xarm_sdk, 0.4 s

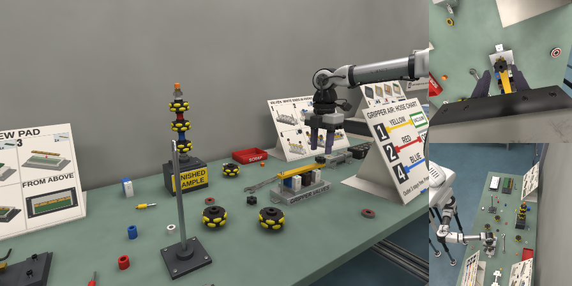R 716 -162 988, 1 0 -100, -97 -23 -1, 45. Base. Camera 82 354 1238, 93 -22 -28, -25 -97 -5
arm.set_servo_cartesian([716.2, -162.5, 988.3, -179.7, -0.3, -76.7])
arm.set_gripper_position(345)
base.move(0.0, 0.0, 0.0)

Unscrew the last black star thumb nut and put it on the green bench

arm.set_servo_cartesian([716.1, -162.5, 974.5, -179.7, -0.3, -76.1])
base.move(0.0, -0.1, 0.0)
